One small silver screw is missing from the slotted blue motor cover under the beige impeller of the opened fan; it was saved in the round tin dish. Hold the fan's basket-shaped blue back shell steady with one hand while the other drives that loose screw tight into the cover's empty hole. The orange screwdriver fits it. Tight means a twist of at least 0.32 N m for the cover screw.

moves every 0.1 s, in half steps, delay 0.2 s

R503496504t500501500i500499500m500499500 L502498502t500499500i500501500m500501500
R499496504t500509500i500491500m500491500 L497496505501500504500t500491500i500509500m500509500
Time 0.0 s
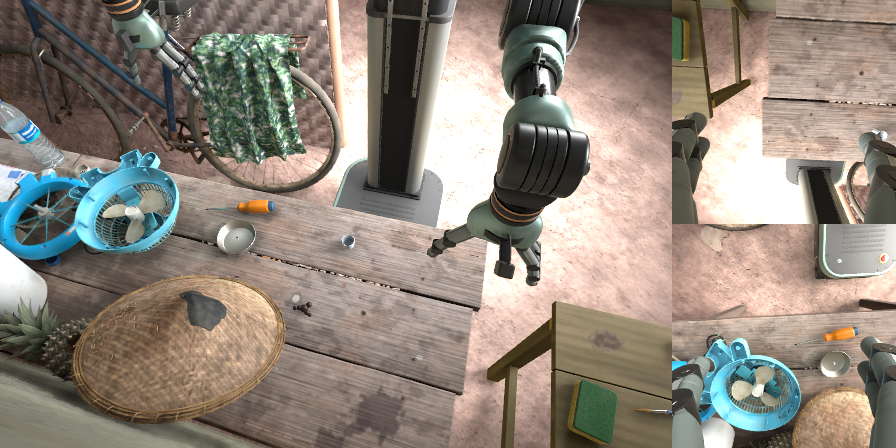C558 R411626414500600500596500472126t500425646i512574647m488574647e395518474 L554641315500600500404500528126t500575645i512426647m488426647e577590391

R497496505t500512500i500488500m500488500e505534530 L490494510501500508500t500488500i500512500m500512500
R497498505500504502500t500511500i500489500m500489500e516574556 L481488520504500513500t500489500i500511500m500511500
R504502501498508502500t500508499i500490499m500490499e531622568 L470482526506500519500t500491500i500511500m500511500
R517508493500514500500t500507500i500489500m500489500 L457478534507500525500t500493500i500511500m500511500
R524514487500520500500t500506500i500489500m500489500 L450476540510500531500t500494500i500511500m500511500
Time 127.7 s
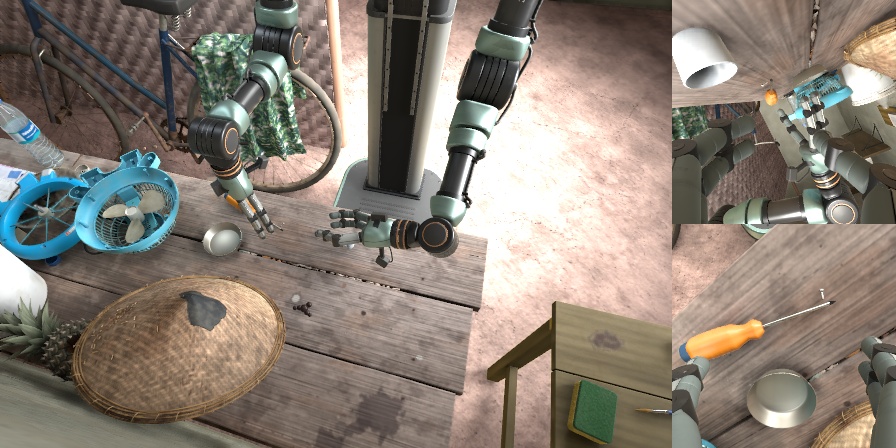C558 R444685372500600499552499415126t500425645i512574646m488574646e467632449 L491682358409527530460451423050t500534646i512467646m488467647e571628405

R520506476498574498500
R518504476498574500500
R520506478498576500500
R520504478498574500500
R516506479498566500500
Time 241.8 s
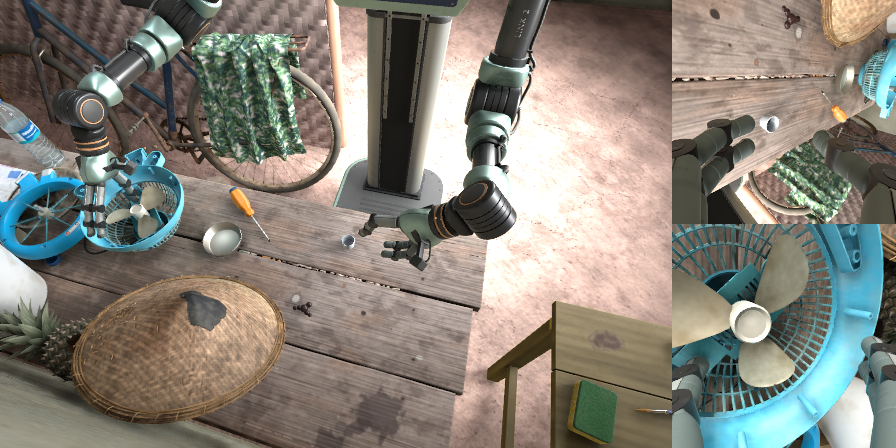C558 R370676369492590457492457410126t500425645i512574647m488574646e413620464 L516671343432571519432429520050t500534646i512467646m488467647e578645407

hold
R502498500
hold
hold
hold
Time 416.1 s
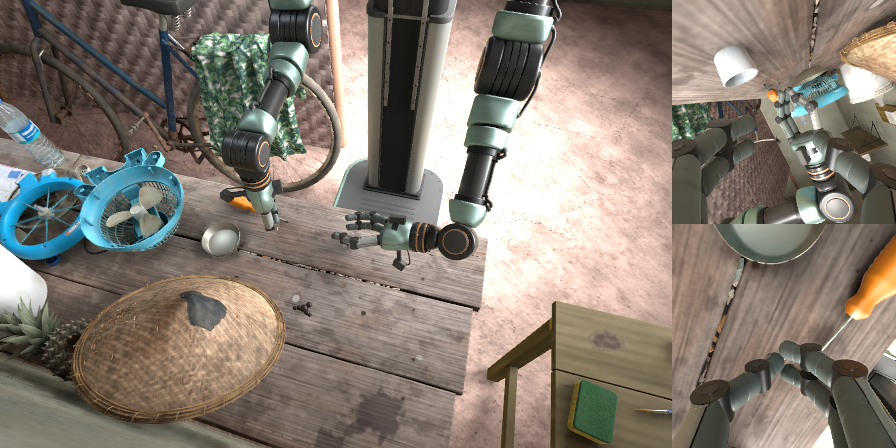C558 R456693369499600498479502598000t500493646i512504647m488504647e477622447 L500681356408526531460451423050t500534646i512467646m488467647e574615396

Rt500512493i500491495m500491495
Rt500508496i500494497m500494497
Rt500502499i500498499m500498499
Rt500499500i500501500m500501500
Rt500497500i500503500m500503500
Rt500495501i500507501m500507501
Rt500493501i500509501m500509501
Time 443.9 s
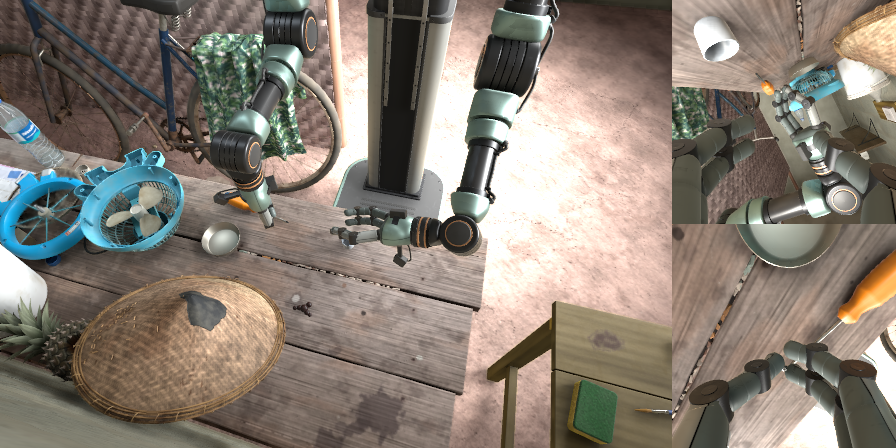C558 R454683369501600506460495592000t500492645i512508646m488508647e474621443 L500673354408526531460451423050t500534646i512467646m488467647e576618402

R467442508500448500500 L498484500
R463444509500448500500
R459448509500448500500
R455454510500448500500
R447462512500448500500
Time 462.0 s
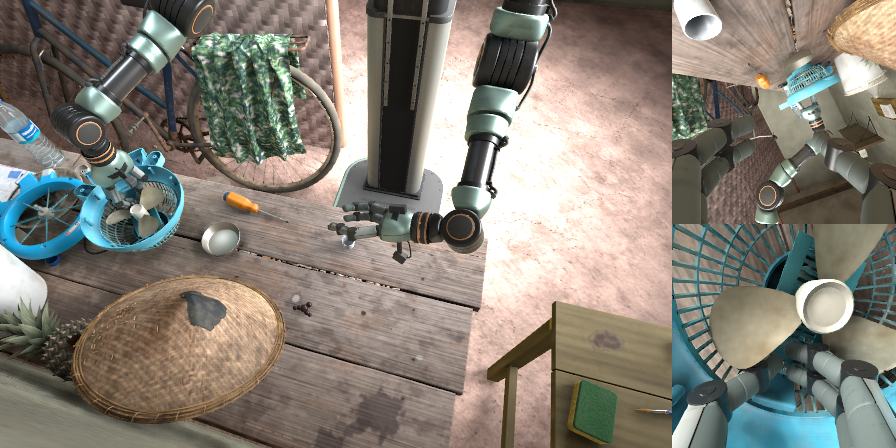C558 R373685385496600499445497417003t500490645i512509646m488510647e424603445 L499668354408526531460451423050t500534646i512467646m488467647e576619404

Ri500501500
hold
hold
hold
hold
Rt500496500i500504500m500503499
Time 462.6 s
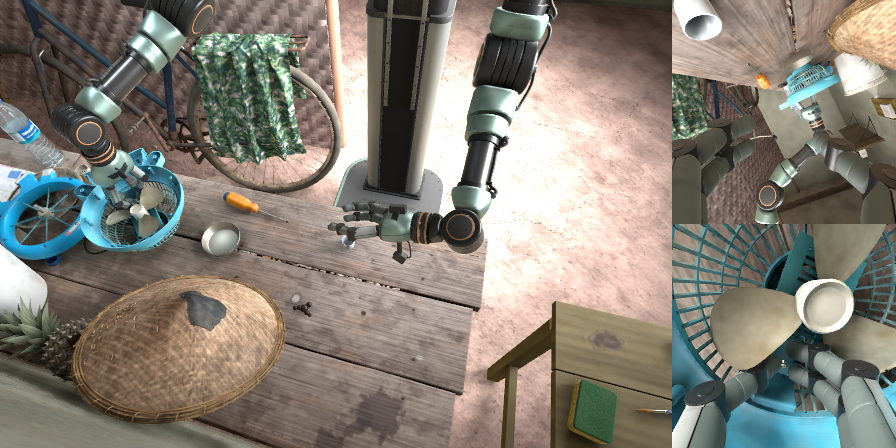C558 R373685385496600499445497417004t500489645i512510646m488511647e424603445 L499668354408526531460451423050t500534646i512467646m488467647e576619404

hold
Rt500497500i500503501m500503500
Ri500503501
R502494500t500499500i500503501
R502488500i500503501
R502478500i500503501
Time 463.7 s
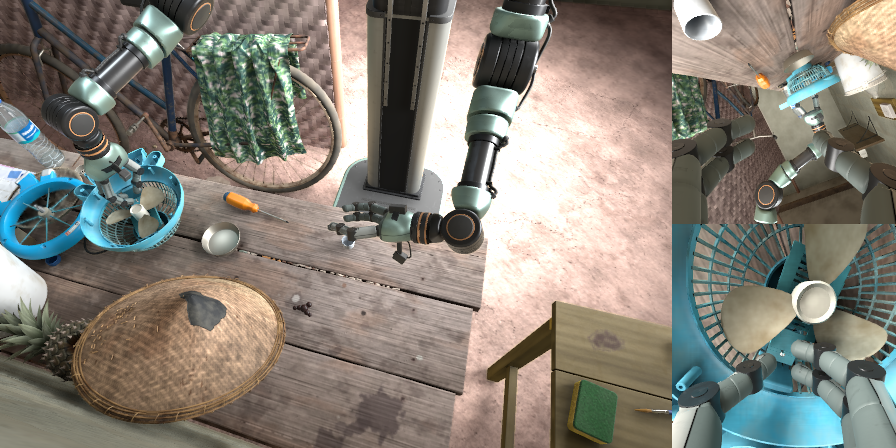C558 R373676385496600499445497417012t500485645i512514647m488514647e422602449 L499668354408526531460451423050t500534646i512467646m488467647e576619404

R502444502
R502456502
R502472500
R502486500
hold
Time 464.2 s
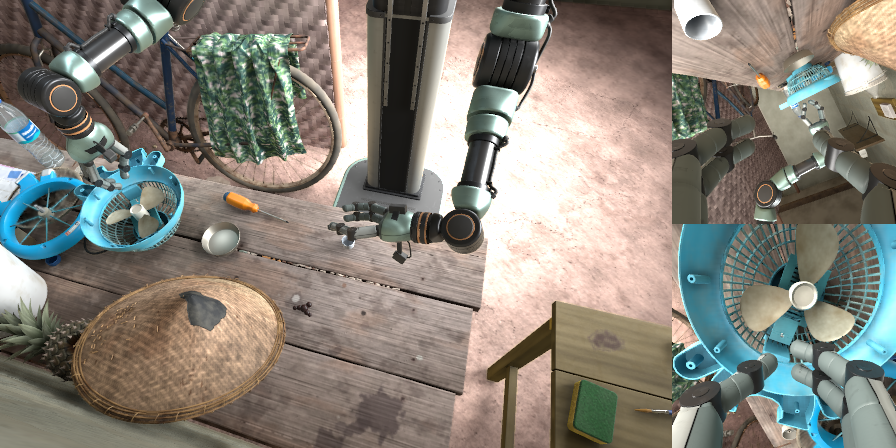C558 R373664385496600499445497417011t500486645i512514647m488514647e418600453 L499668354408526531460451423050t500534646i512467646m488467647e576619404

hold
R509490503500490500500t500493500i500507500m500506500 L506492499494502499500t500498500i500501500m500502500
R515484503500478498500t500485500i500515500m500515500 L509488496487506498500t500492499i500505500m500506499
R521476504501464496500t500481500i500519500m500519500 L515480493479510496500t500496499i500502500m500503499
R529472505503454495500i500514500 L519474491471514495500t500490498i500508499m500508499
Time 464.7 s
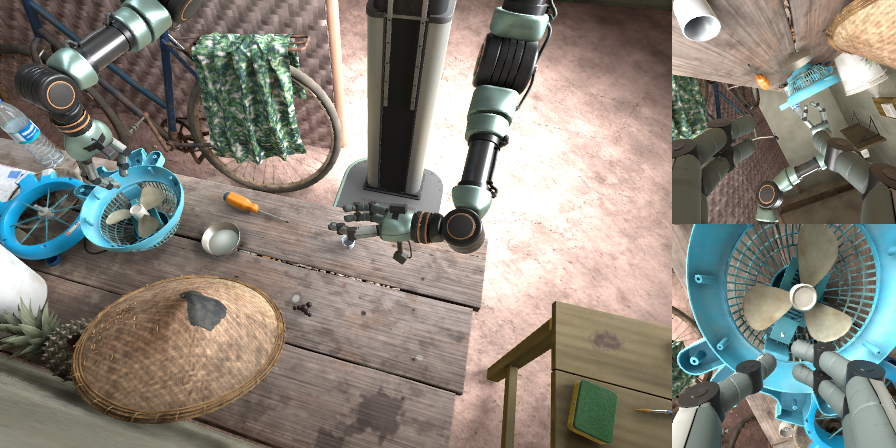C558 R375662385497600499454498411028t500477645i512522647m488522647e418600454 L500667353410528532457447427043t500530645i512469646m488470646e576619404

R540474505503440495500m500508500 L524466487462518493500t500503500i500499500m500499500
R546484506502430498500 L528462485458522491500
R550492505500426498500 L530460484454524492500i500497501
R556496506500422500500 L530458484452524492500
R556498506500422500500 L530458484452524492500
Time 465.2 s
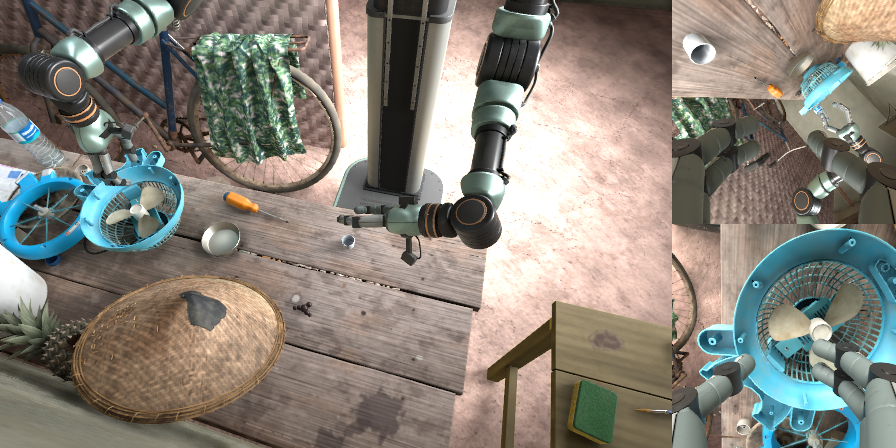C558 R384658386500600500504500400050t500466645i512533647m488533647e418601458 L506660350417545534444430455044t500531645i512470646m488470646e578619405

R556498506500422500500 L530458484452524492500
R554498505500424500500 L528460485454524492500
R554498505500422500500 L526462487456522492500
R554498505500420500500 L523468490462518493500
R552498505500424498500 L517476493471514495500
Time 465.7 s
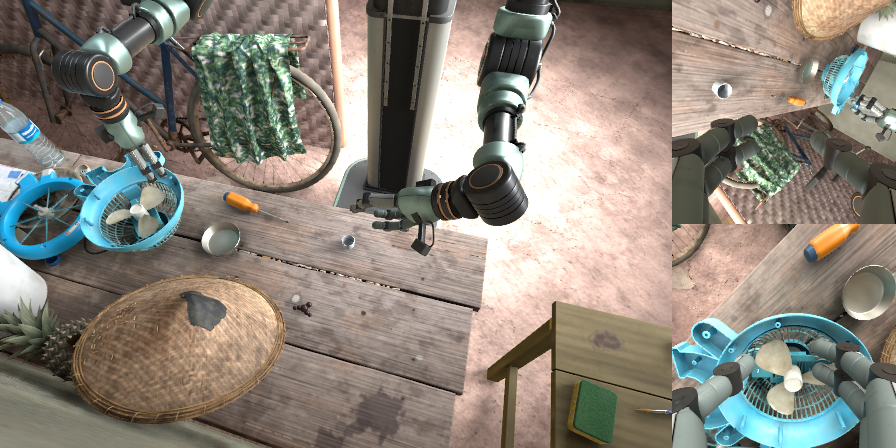C558 R398658387500600500569500428050t500466645i512533647m488533647e423605463 L513650345428564526433425501045t500532645i512469647m488470646e579620406

R554500505502424498500 L513480494479512498500
R554502505500422500500 L509486496486508499500
R554508506500422500500 L506492499
R552516509500420500500
R550520507500422500500 L502498502500500500500
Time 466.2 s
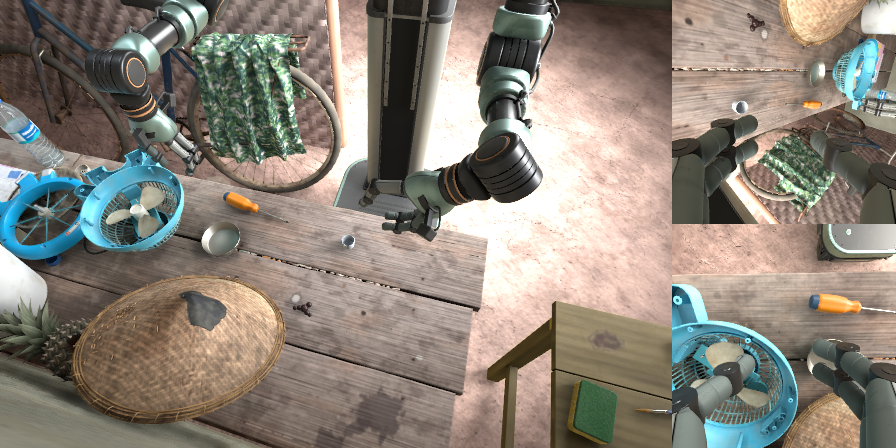C558 R413659388500600500600500497050t500466645i512533647m488533647e430610465 L516646344432570521432429520045t500532645i512469647m488470646e578620406

R552522507500422500500
R552520507500422500500
R550526509500422500500
R542540507500426500500
R533554504500432500500
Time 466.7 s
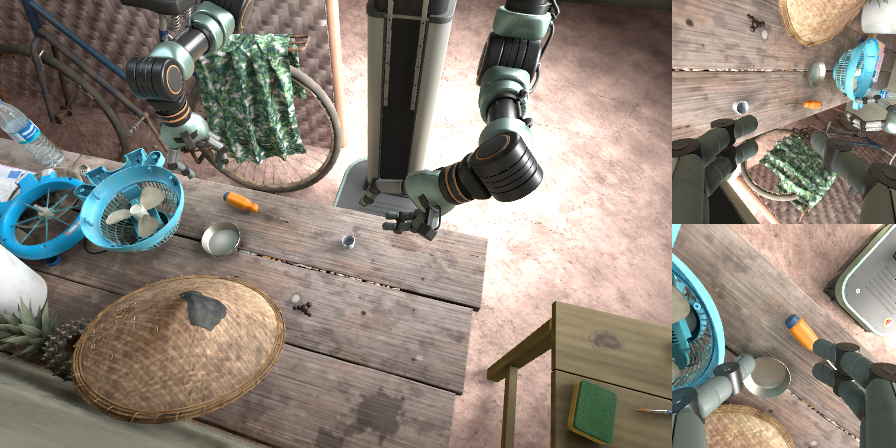C558 R426666390500600500578500563050t500466645i512533647m488533647e442617467 L516646343432571521432429520045t500532645i512469647m488470646e578620406

R519562503500446500500
R507560503500462500500
R501546504500476500500
R503532504500484500500
R502514502
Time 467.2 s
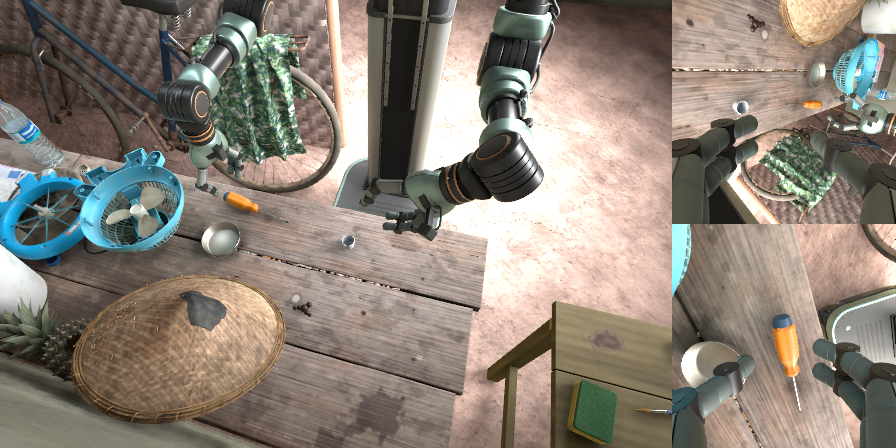C558 R429680390500600501550499587050t500466645i512533647m488533647e451620466 L516646343432571521432429520045t500532645i512469647m488470646e578620406

hold
hold
hold
R500508502498498500500t500502500i500498500m500498500
R500520502t500509499i500493499m500493499
R502532502500496500500t500503499i500497499m500497499
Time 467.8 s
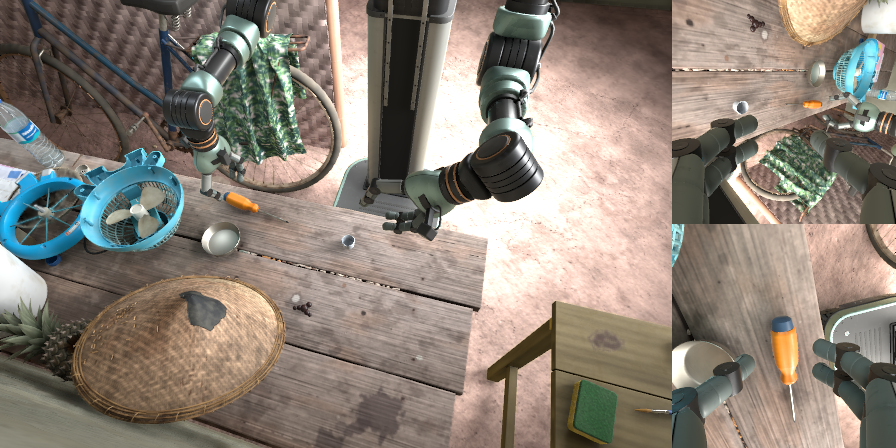C558 R429683390500600500547500588050t500466645i512533647m488533647e451620466 L516646343432571521432429520045t500532645i512469647m488470646e578620406

R502540500t500510498i500491498m500491498
R502542502498498500500t500498500i500501500m500501500
R500538502t500497501m500502501
R500528502i500504501
R500520502
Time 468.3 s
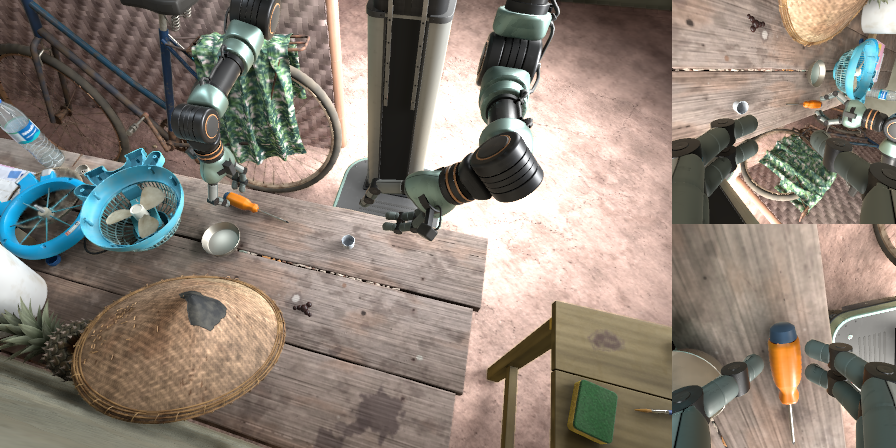C558 R429693390500600500545500589039t500471645i512528646m488528646e454621465 L516646343432571521432429520045t500532645i512469647m488470646e578620406

R502510502
hold
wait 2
Rt500505500i500495500m500495500
hold
Ri500495500m500495500
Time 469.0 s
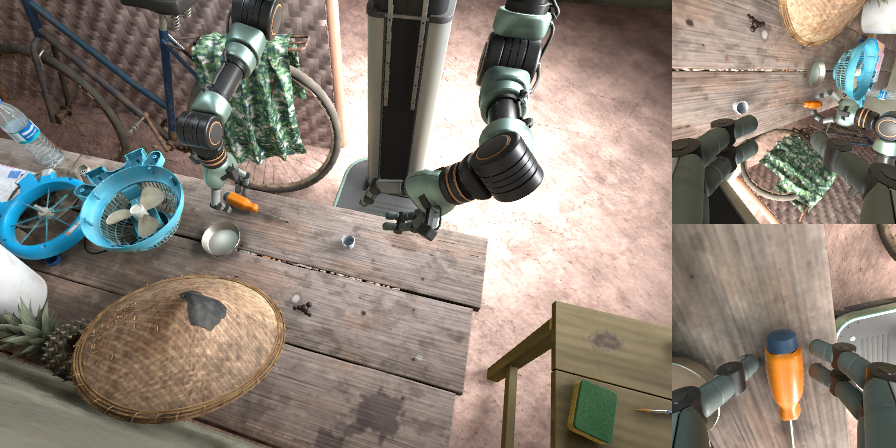C558 R429696390500600500545500589042t500470645i512529647m488529647e454621464 L516646344432571521432429520045t500532645i512469647m488470646e578620406

Rt500505500i500495500m500495500
Rt500505500i500495500m500495500
Ri500495500m500495500
Rt500504500i500495500m500495500
Rt500499500i500495500m500499500
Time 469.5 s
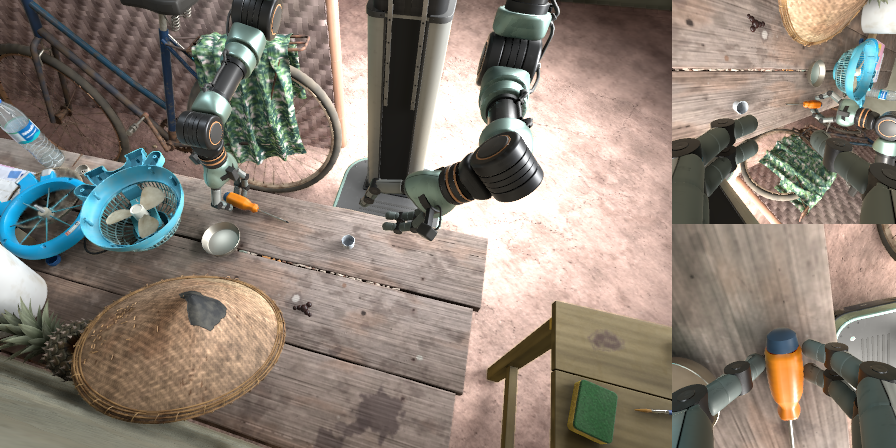C558 R429696390500600500545500589028t500477645i512522647m488522647e454621464 L516646344432571521432429520045t500532645i512469647m488470646e578620406

Rt500507498i500496499m500495498
Rt500520492i500487495m500485494
Rt500532484i500479490m500477490
Rt500533483i500476489m500475489
Ri500475489m500474489
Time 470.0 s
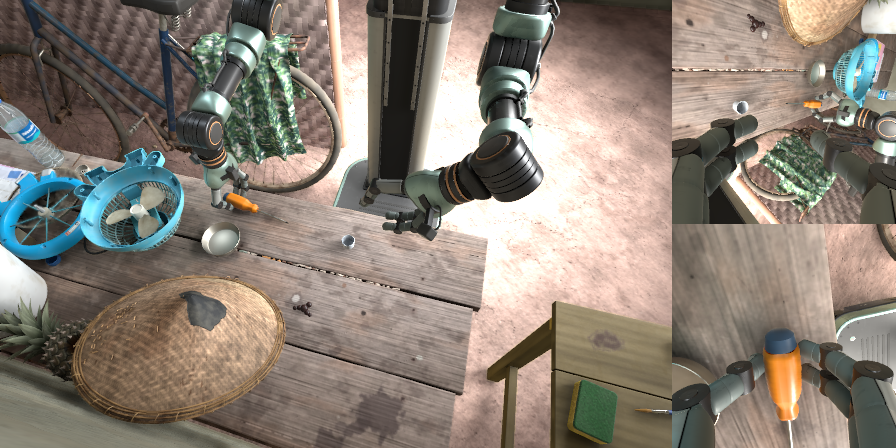C558 R429696390500600500545500589024t500478645i512519647m488520646e454621464 L516646343432571521432429520045t500532645i512469647m488470646e578620406

hold
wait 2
R500484500500502500500 Lt500496501i500505500m500504501
R500466500500506500500
R502444500502516500500 Lt500499500i500501499m500501500
R508432499502528500500 Lt500493499i500506499m500505499
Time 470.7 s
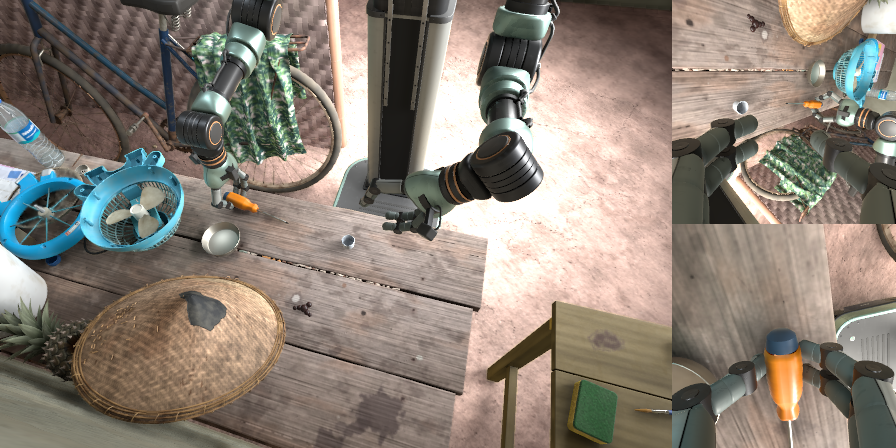C558 R429693390500600500546500589023t500480644i512519646m488520646e454621465 L516646343432571521432429520040t500529646i512472647m488472647e578620406

R513434494502546500500 Lt500498500i500501500m500501500
R518446489502560498500 Lt500499500m500501500
R520456484502568498500
R521460484502570498500
R522464486502570498500
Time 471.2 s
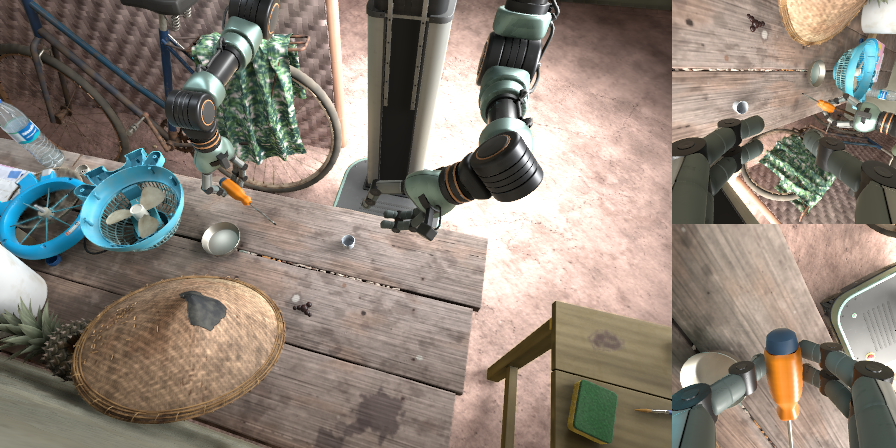C558 R432679388501600501576499565023t500480644i512519646m488520646e453621464 L516646344432571521432429520035t500526645i512475647m488474647e578620406

R524464486499570496500
R524464486499572496500
R522464486502572498500
R522466486504570497500
R523466484501570496500
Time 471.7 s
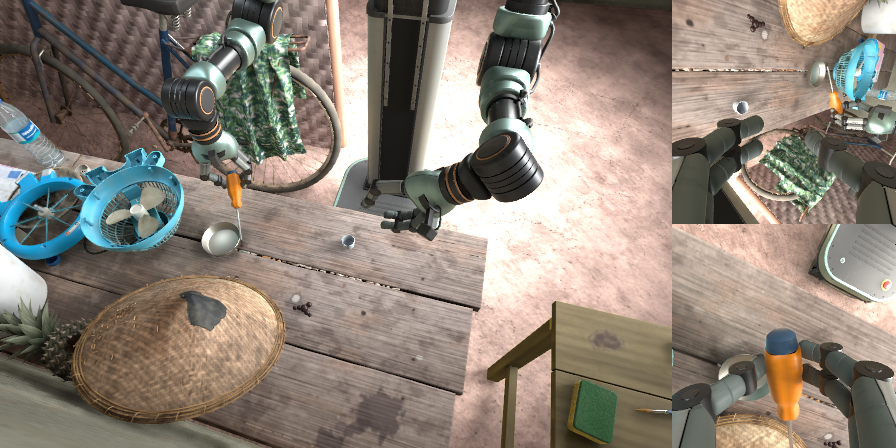C558 R438670384504600500600496506023t500480644i512519646m488520646e456621460 L516646344432571521432429520036t500527645i512475647m488474647e578620406

R525470481503570495500
R527476481505570493500
R529482479507570493500
R528486477509570492500
R529488479508570490500
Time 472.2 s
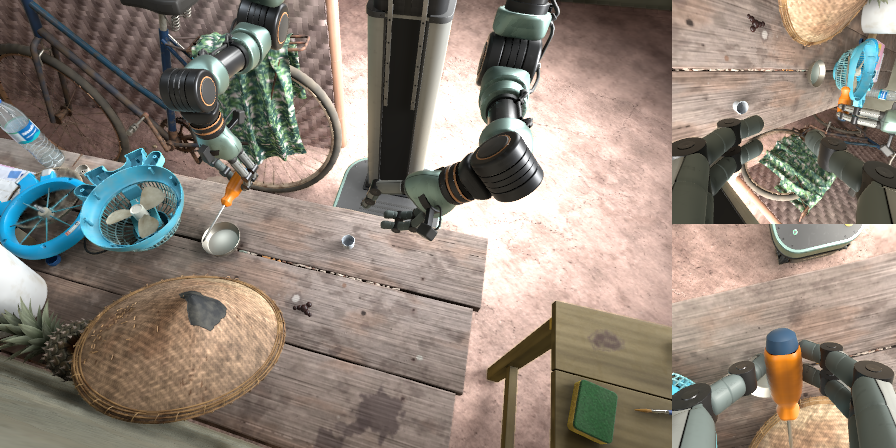C558 R444663379508600500583493445023t500480644i512519646m488520646e460622453 L516646343432571521432429520036t500527645i512475647m488474647e578620406

R529486479506568491500
R529486479508570490500
R528486477508570490500
R528486477508570490500
R528486477506570491500
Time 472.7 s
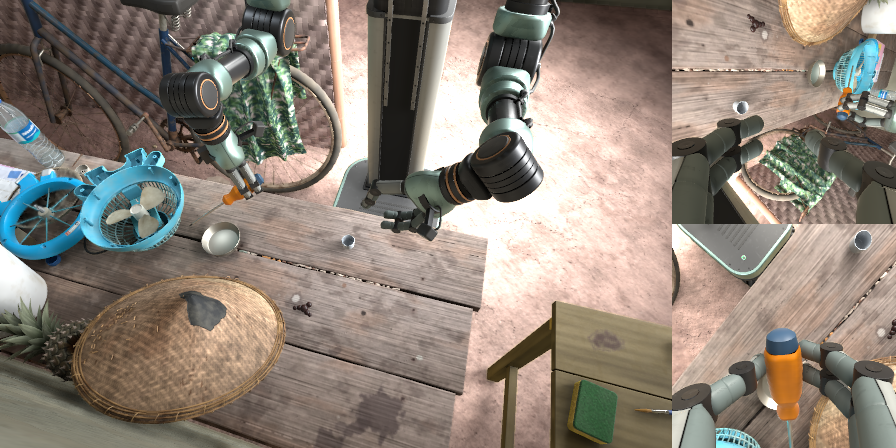C558 R452660372517599500533494406023t500480644i512519646m488520646e464621446 L516646344432571521432429520036t500527645i512475647m488474647e578620406

R530488476506568491500
R532488476510568490500
R538490473516564487500
R545492465520562484500
R550496460523558482500
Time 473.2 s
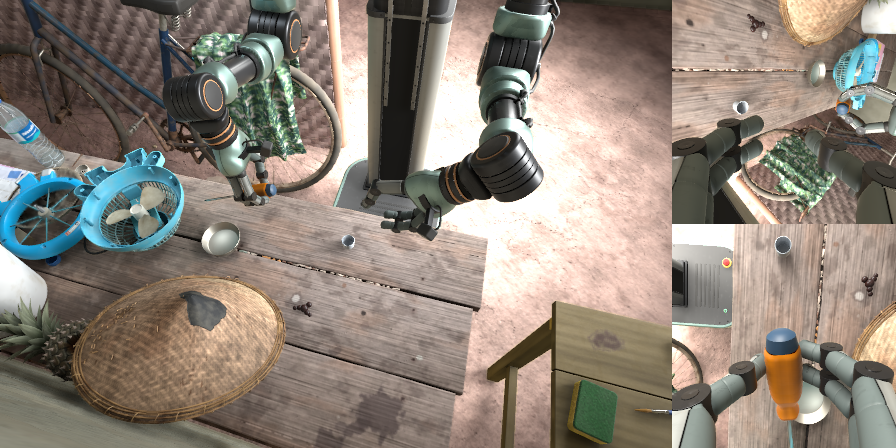C558 R461657364525597496466505406023t500480644i512519646m488520646e468620441 L516646344432571521432429520036t500527645i512475647m488474647e578620406

R553496456527556479500
R555496455528554477500
R555498455528554477500
R555498457528554477500
R554498460528552477500
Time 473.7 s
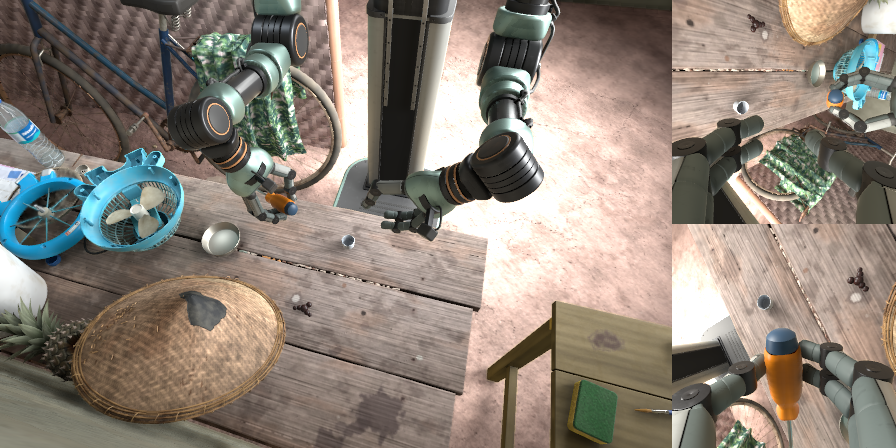C558 R476656353543590502429535439023t500480644i512519646m488520646e471616428 L516646343432571521432429520036t500527645i512475647m488474647e578620406

R555498457528554475500
R555498457526554477500
R554498460526554477500
R554498460526552477500 L498500502
R545498467523544482500 L492506503
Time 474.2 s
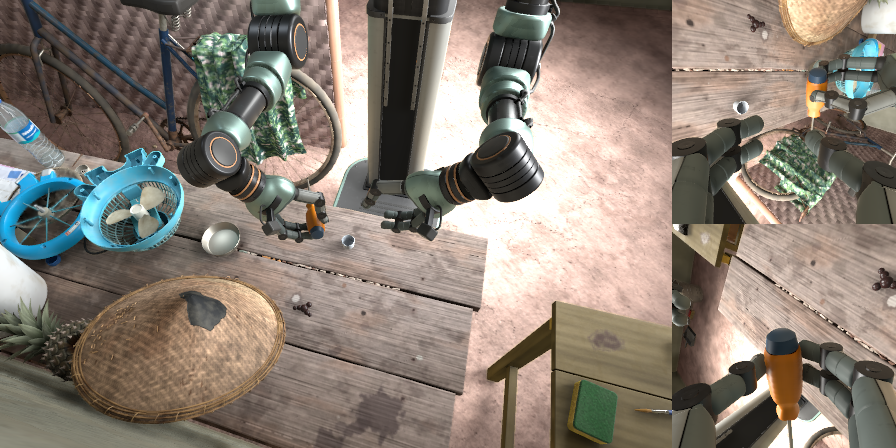C558 R489656342560580499421559484023t500480644i512519646m488520646e473611420 L516646343432571521432429520036t500527645i512475647m488474647e578620407

R536496473518536485500 L485514507
R525498483512526488500 L477522510
R519498491509518492500 L470528512
R509498496 L468532512
L470530512
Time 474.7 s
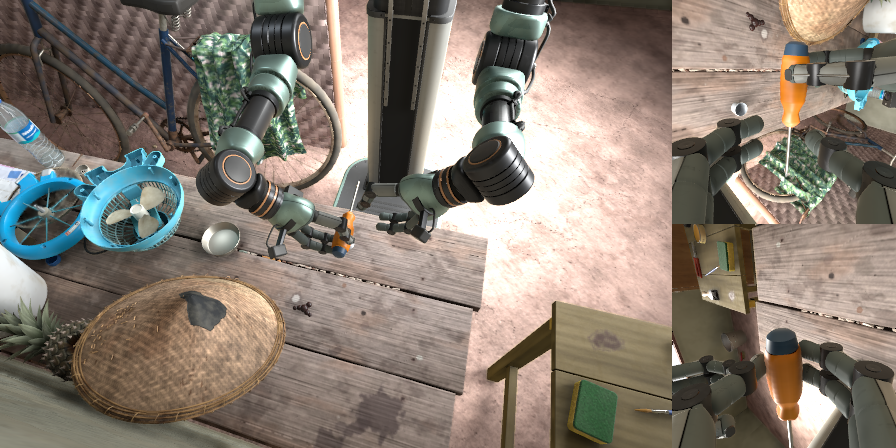C558 R500656334570571490432570521023t500480644i512519646m488520646e475610418 L512650345432570521432429519036t500527645i512475647m488474647e575620408

R498498502500500500500t500530485i500474488 L477522508
L483516507
hold
L499502504
hold
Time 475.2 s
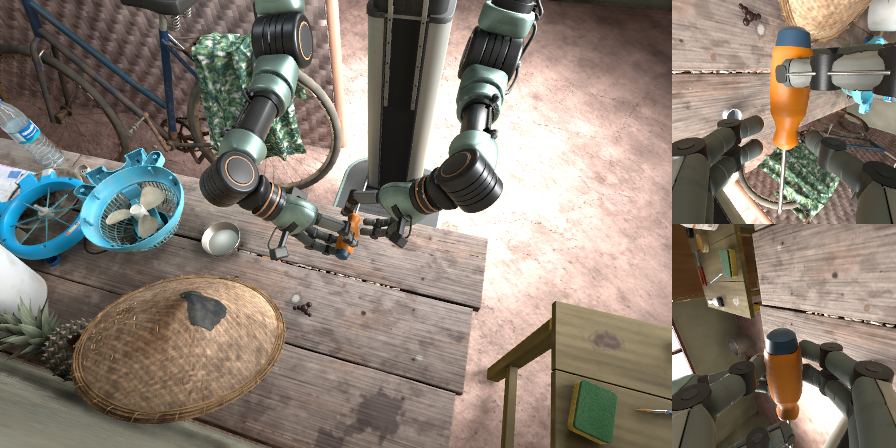C558 R500656334570570490433570523023t500479644i512519646m488520646e475610418 L506656346432570521432429520036t500527645i512475647m488474647e570619410

L500498502
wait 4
R500498502
hold
hold
L500498500i500501500
L500498498t500496499i500503499m500503499
L499498496t500498500i500501500m500502500
L499498496t500495499i500504499m500504499
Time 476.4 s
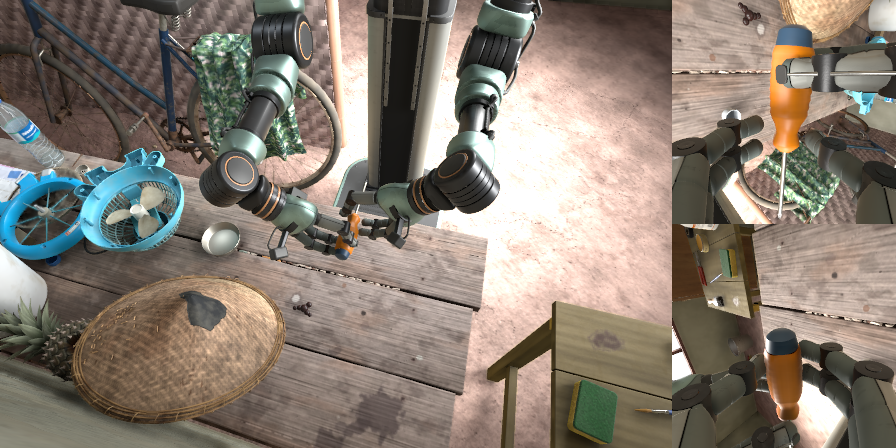C558 R500656334570571490433570522023t500479644i512519646m488520646e475610418 L506656346432570521432429519033t500526645i512476646m488475646e570619410

Lt500500501i500500501m500501500
hold
Lm500499501
hold
Lt500495500i500505500m500503501
Lt500494500i500506500m500505500
Lt500494500i500506500m500506500
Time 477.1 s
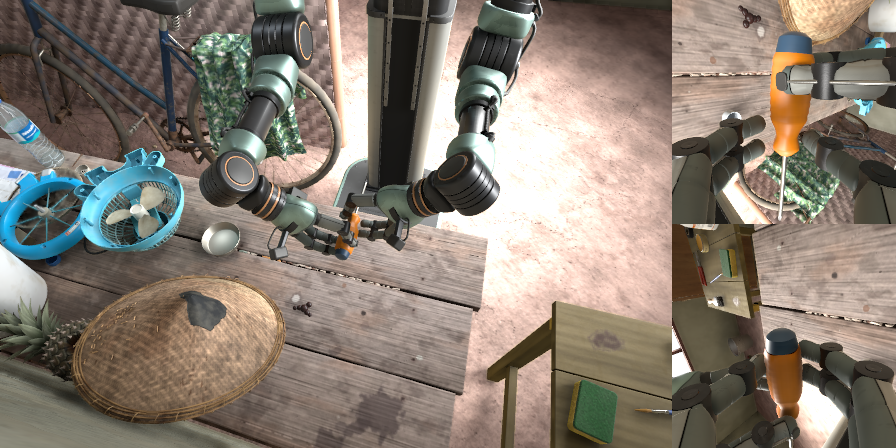C558 R500656334570571490433570522023t500479644i512519646m488520646e475610418 L506656345432570521432429520031t500524646i512477647m488476647e570619409

Lt500494500i500506500m500506500
Lt500499500i500506500m500506500
Lt500500499i500506499m500506499
Lt500497499i500502499m500501499
Lt500485495i500508497m500507497
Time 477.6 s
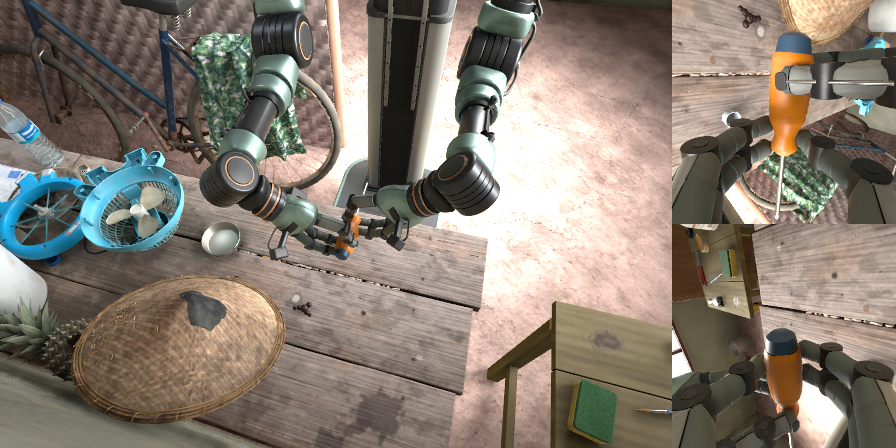C558 R500656334570571490433570522023t500479644i512519646m488520646e475610418 L506656345432570521432429520019t500520646i512485647m488484647e570619409

Lt500476490i500514494m500513495
Lt500471486i500521491m500520492
Lt500473486i500521490m500520491
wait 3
Rt500516494i500486495m500486495
Rt500499500i500499500m500499500
Rt500499500i500501500m500501500
Rt500498500i500503500m500503500
Rt500497500i500504500m500504500
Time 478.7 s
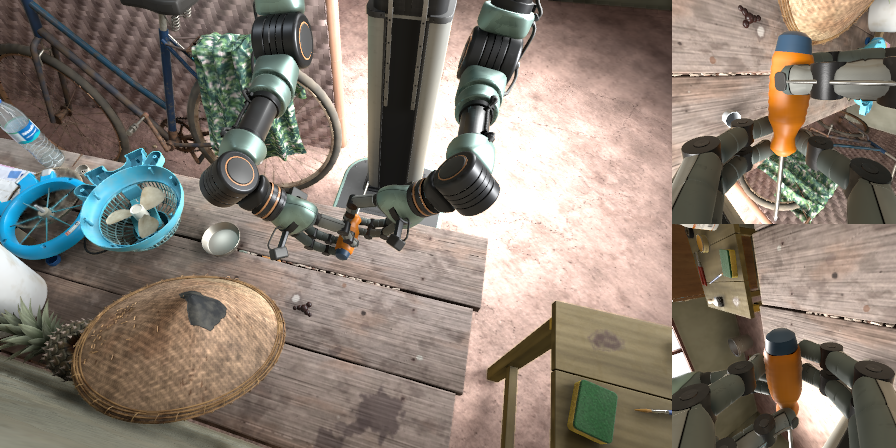C558 R500656334570570490433570523027t500477645i512520647m488521647e475610418 L506656345432570521432429520015t500516645i512485647m488484646e570619409

Rt500493500i500508500m500508500
hold
Rt500496500m500504500
hold
hold
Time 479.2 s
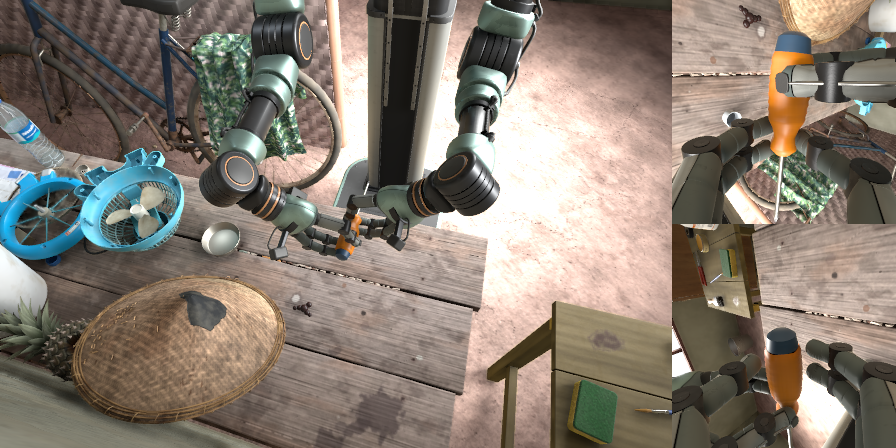C558 R500656334570571490433570523042t500470645i512529647m488529647e475610418 L506656345432571521432429519014t500516645i512485647m488484646e570619409

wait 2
R496494503
R487486504
R477476506
R469466508
R471466507
R476474504
